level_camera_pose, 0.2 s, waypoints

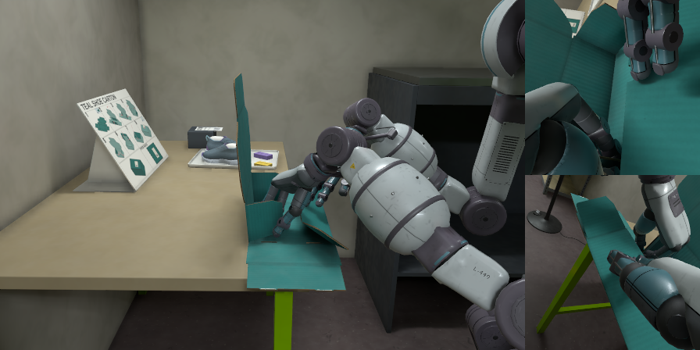R 210 410 1114, -4 100 -2, -66 -4 -75, 36, tips 72 128 92, 38 177 120, 6 190 125. L 32 411 940, -38 90 -23, 56 3 -83, 0, tips 22 -46 153, 31 -62 153, 7 -66 154. Base. Camera 1217, 0 29 96, 100 -1 0
R552603528496600498434496425036t500500500i500500500m500500500 L508603485462590477556503417000t500500500i500500500m500500500 B500500500

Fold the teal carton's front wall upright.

R553603529502600502431503428032t501500500i501500500m487492508 L508608485463590476555501417000t504464484i497518491m500512493 B500499500
